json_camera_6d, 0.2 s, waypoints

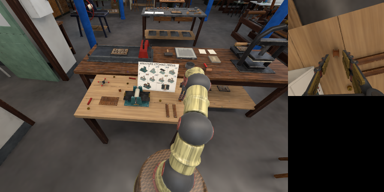R 372 6 1114, 0 67 75, -28 72 -64, 44. Base. Head -29 48. Camera 906, 0 -66 -75
{"arm": {"position": [0.372, 0.006, 1.114], "rotation": [0.960, 0.212, -0.184, -0.281, 0.716, -0.640], "gripper": 0.044}, "base": [0.000, 0.000, 0.000], "head": [-0.500, 0.842]}

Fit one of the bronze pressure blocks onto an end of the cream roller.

{"arm": {"position": [0.373, 0.026, 1.137], "rotation": [0.959, 0.213, -0.188, -0.284, 0.720, -0.633], "gripper": 0.044}, "base": [0.000, 0.000, 0.000], "head": [-0.500, 0.842]}
